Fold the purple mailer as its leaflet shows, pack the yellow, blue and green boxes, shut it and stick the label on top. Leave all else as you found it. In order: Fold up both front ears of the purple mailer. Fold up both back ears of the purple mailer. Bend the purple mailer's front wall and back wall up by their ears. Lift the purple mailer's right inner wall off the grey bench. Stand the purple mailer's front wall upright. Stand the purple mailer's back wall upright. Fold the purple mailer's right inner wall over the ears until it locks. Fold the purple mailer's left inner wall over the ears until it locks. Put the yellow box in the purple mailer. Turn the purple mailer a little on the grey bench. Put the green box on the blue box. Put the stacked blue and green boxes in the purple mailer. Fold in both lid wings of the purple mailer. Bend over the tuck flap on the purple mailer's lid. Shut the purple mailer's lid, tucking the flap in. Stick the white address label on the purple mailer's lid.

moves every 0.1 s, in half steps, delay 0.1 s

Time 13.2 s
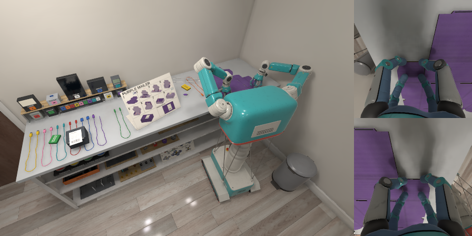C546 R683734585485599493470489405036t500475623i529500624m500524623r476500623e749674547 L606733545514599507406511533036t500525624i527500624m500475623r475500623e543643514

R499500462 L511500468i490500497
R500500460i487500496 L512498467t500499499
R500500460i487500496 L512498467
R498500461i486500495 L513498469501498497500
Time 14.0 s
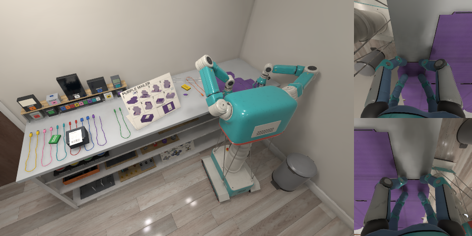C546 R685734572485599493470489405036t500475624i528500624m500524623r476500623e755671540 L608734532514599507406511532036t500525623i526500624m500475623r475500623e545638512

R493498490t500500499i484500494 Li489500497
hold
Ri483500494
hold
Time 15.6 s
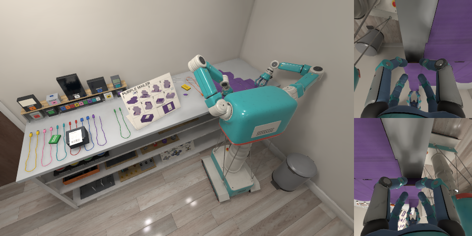C546 R682722569457588478477466409036t500475623i512500616m500524623r476500623e760668534 L612722532543587522413534536038t500526623i520500621m500475623r475500623e532633503

R455478478i502500504 L544474525501500497500t500495498m500507497r507500497
R454484476i508500507 L548484523t500499500i509500503m500500501r500500501
R456496475t500500501i512500508 L548496523i509500503m500499500r499500500
R457506477i514500507 L545506522t500502502i508500503
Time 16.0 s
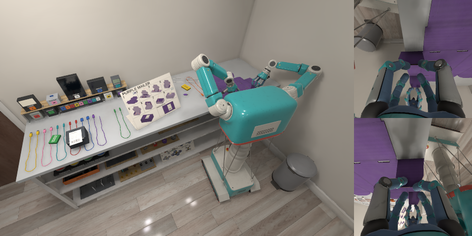C546 R673718565456587477477465409035t500475623i510500618m500524623r476500623e758669537 L621718537545587522413535535031t500523622i517500620m500478622r478500622e538633506

R460518478i514500505 L541518519i506500502m500498500r498500500
R461524480i509500502 L539524519
R465528480 L535528516e545514522
R469530482501500502500i501500499 L532530515
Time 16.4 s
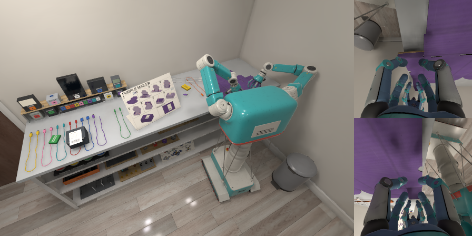C546 R664723560456587477477465409036t500475624i524500624m500524623r476500623e754672542 L630723542545587522413536535036t500525624i525500623m500475623r475500623e547636512

R478530487 L523530511t500500499
R484528490 L514528506
R490518494 L511518504
R496506497 L504508500
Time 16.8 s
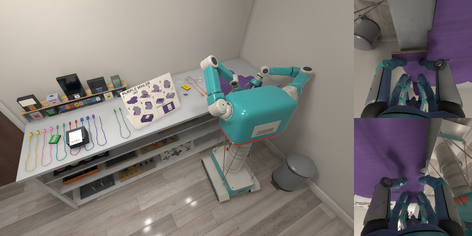C546 R659730558455587477478465409036t500475624i524500623m500524623r476500623e751676545 L635729544545587522414536535036t500525623i525500623m500475623r475500623e554640515

R502488499 L496488497
R508470503 L491470496
R514456506 L487456493
R520448508 L483448488
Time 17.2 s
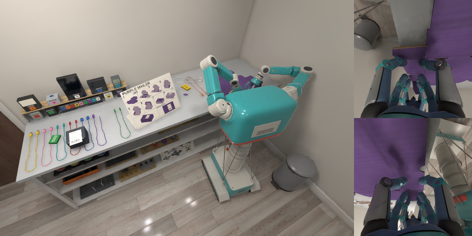C546 R660727558455587477477465409036t500475624i524500623m500524623r476500623e751675545 L634726544545587522413536535036t500525623i525500623m500475623r475500623e554639515

R525444510 L475442486
R529442512 L472442485
R522456509 L478456488
R513474504 L489474492
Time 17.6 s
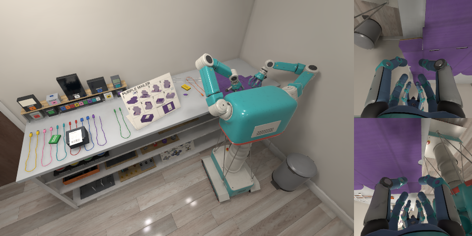C546 R665715561455586478478465409036t500475624i524500623m500524623r476500623e754670541 L628714541545586523414536535036t500525623i525500623m500475623r475500623e545634510

R506486504 L496486496
hold
R499498498
hold
hold
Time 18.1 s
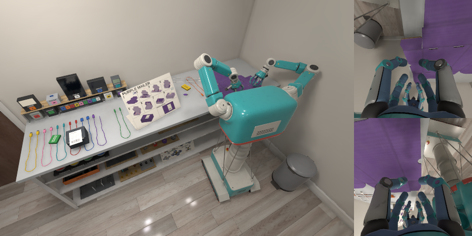C546 R666713561455586477478465409036t500475624i524500623m500524623r476500623e755668540 L627712541545587522414536535036t500525623i525500623m500475623r475500623e542633508

hold
Le497506504
Le486526512
Le477540516
L500498500e475544517
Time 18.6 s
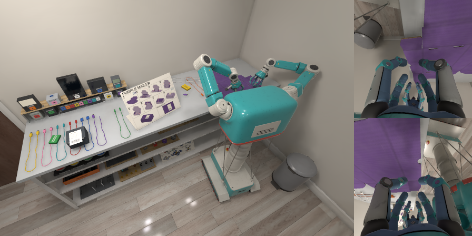C546 R666713561455586477478465409036t500475624i524500623m500524623r476500623e755668540 L628712541545587522414536535036t500525623i525500623m500475623r475500623e541636509

R504496503 L502500504499500503500e485542519
R517492516503496496500 L504508521495496512500e514530522
R531488536503492492500 L506516544488494522500
R548484554506488490500 L511526566480490532500
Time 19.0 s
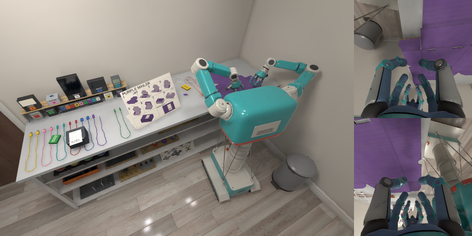C546 R668712563456587478478466409036t500475624i524500623m500524623r476500623e755668540 L627713543541589521412533534036t500525623i525500623m500475623r475500623e539644513

R557486563506486490500 L511534580478488540500
R558494558503488492500 L512536577478488540500
R556506548502492495500 L511536571480490535500
R555514542502496499500e504502496 L508540552484492526500
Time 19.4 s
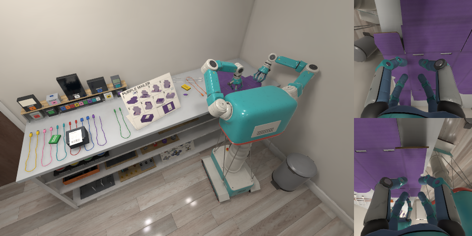C546 R679710576464590476485470406036t500475624i524500623m500524623r476500623e754668541 L629721558514599508403512523036t500525623i525500623m500475623r475500623e560651521

R555522537499498503500e507502492 L504546529493494517500e552558514
R542518526 L500546513e520552512
R525512514 L498540505501498502500
R513504507 L500528500
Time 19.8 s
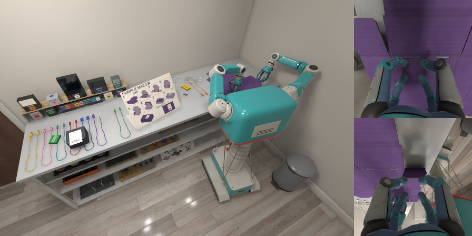C546 R690715584464590475487469406036t500475624i524500623m500524623r476500623e755669540 L630731566500600500402500518036t500525623i525500623m500475623r475500623e573663524

L502516499
L502516499
Lt500500501
R500498500 Lm500500501r499500501
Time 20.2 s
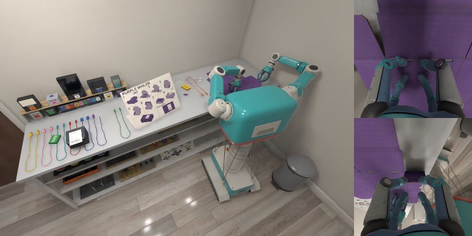C546 R692715585464590476487470406036t500475624i524500623m500524623r476500623e755669540 L630734566500600500402500518036t500525622i525500622m500475622r476500622e573665525

hold
hold
Li499500501
R499498503 Lm500499501r499500501
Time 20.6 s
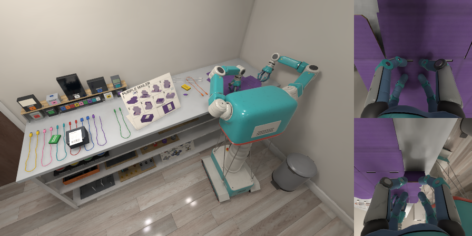C546 R692715585464590476487470406036t500475624i524500623m500524623r476500623e755669540 L630734566499600500402499517036t500525623i525500623m500476623r476500623e573665525

R500498504 Lt500500501
R500500504498500501500 Lr499500501
Lr499500502
Lm500499502
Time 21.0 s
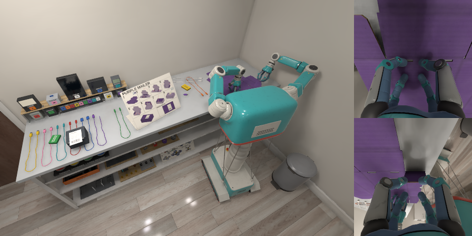C546 R692715585464590476487469406036t500475624i524500623m500524623r476500623e755670540 L630734566499600500402499517035t500525623i525500623m500476623r476500623e573665525

R500498500 Lr498500502
R499500498
R494508496
R489516492499500503500 Lm500498501
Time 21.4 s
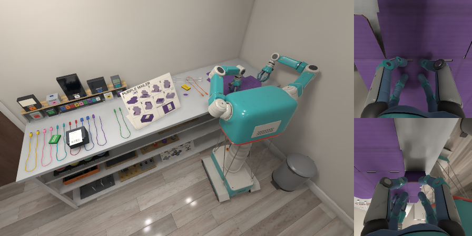C546 R691716585464590475487469406036t500475624i524500623m500524623r476500623e755670540 L630733566500600501402500517035t500525624i525500623m500476623r476500623e573665525

R486522489497500504500 Lr497500501
R483522488496500504500
R480520488496500506500
R480512488496500506500
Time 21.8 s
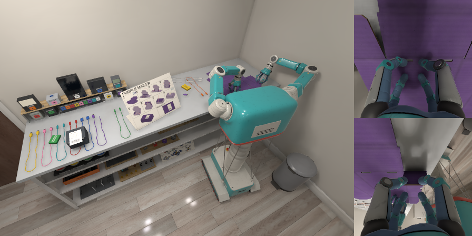C546 R688720583462589474488467406036t500475624i524500623m500524623r476500623e755671541 L630733566500600501402500517035t500525624i525500623m500476623r476500623e573665525

R474498484497500504500
R467490479499500503500
R461492475 Lt500501500r496500501
R460500473 Lm500497501
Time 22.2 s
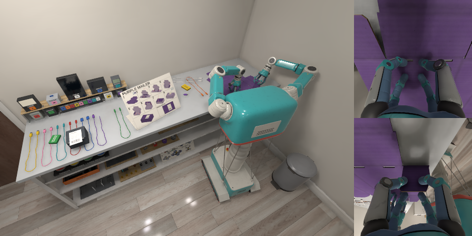C546 R682721579459587472489465407036t500475624i525500623m500524623r476500623e755672541 L630734566500600500402500517035t500525624i525500623m500476623r476500623e573665525

R462516474
R467528479 Lr496500501
R472534480 Lm500497501
R477532485
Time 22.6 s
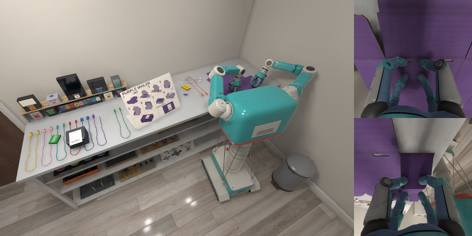C546 R674724573459587472489465407036t500475624i524500623m500524623r476500623e753674543 L630734566500600500402500517035t500525623i525500623m500476623r476500623e573665525

R487528491
R493522495
R496516497t500500499
R497510499 Lm500496501r495500501
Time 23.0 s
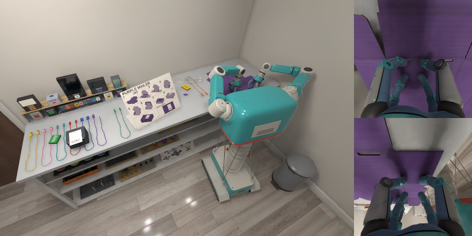C546 R670730571459587472489465407035t500476623i524500623m500524623r476500623e752677544 L630734566500600500402500517035t500525623i525500623m500476623r476500623e573665525

R499510498498500501500t500498500
R499508498t500498501i501500501
Li500500501
Ri499500500m500497499r503500499 Lr496500502
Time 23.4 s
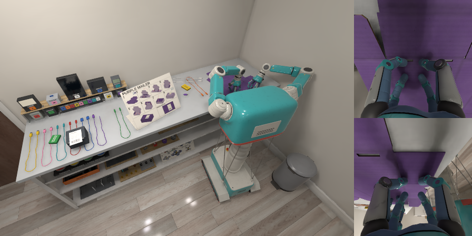C546 R670731571459587473489466407034t500477622i523500622m500524623r476500623e752677544 L630734566500600500402500517036t500525623i525500623m500476623r475500623e573665525

Rt500503499i494500498m500492497r508500497
Rt500506498i489500496m500487495r513500495
Ri491500497m500491497r509500497 Le494516501
Rt500495503i506500503m500506503r494500503 Le490538507
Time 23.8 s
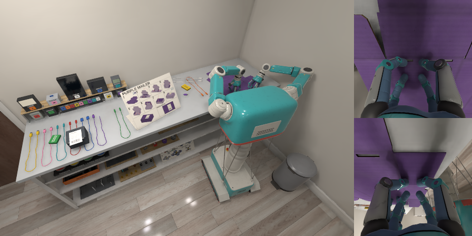C546 R670732571459587473489466407022t500481620i517500620m500516620r484500620e752677544 L630734566499600500402499517036t500525623i525500623m500475623r475500623e573665525

Rt500491504i509500504m500510504r490500504 Le484556508
Rt500489504 Le483566506
Rt500489504i508500502 Le491556505
Rt500489504i508500502 Lr497500502
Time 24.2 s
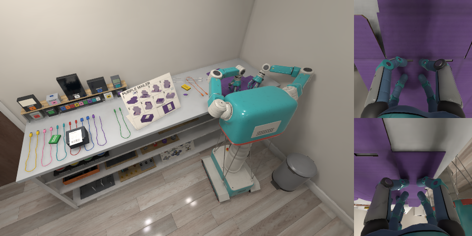C546 R670731570459587473489465407029t500480621i519500621m500523623r477500623e752677544 L630734566500600500402500517036t500525623i525500623m500475623r475500623e570673526

Rt500488505i509500503
R501500502t500487505i509500503 L501500502
R501500502t500487505i509500503
Rt500487504i508500502 L501500502m500499501
